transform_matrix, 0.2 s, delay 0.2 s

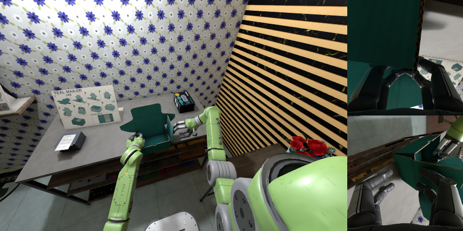R 548 -180 906, 19 72 -67, 17 65 74, 56, tips 19 -34 147, 18 38 146, -18 34 147, -18 -33 147. L 594 85 893, 84 -1 -54, -6 99 -12, 4, tips 18 14 145, 18 -6 143, -18 -4 146, -18 6 146. Base. Camera 106 -24 1521, 69 -20 -70, -28 -96 0
right matrix: -0.966 0.175 0.188 0.548 0.257 0.648 0.717 -0.180 0.003 0.742 -0.671 0.906; gripper: 0.056; thumb: 0.019 -0.034 0.147; index: 0.018 0.038 0.146; middle: -0.018 0.034 0.147; ring: -0.018 -0.033 0.147
left matrix: -0.538 -0.058 0.841 0.594 -0.130 0.991 -0.015 0.085 -0.833 -0.117 -0.541 0.893; gripper: 0.004; thumb: 0.018 0.014 0.145; index: 0.018 -0.006 0.143; middle: -0.018 -0.004 0.146; ring: -0.018 0.006 0.146
base: 0.000 0.000 0.000

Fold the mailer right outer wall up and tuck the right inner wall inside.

right matrix: -0.985 0.002 0.171 0.560 0.114 0.752 0.649 -0.146 -0.127 0.659 -0.741 0.912; gripper: 0.069; thumb: 0.019 -0.040 0.147; index: 0.018 0.045 0.146; middle: -0.018 0.040 0.147; ring: -0.018 -0.040 0.147
left matrix: -0.574 -0.060 0.817 0.592 -0.123 0.992 -0.014 0.086 -0.809 -0.108 -0.577 0.873; gripper: 0.000; thumb: 0.018 0.001 0.140; index: 0.018 0.007 0.136; middle: -0.018 0.020 0.133; ring: -0.018 -0.017 0.134
